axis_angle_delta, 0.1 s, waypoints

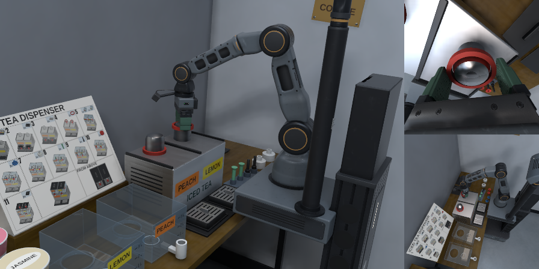R 466 78 251, 0 -1 -100, 70 -71 0, 79. Base. Camera -364 1324 733, 48 -81 -33, -85 -53 6

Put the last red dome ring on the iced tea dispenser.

position: 0.0 0.0 -3.4; rotation: -0.97 -0.25 0.00 0.2; gripper: 6.9
base: 0.1 0.0 0.0
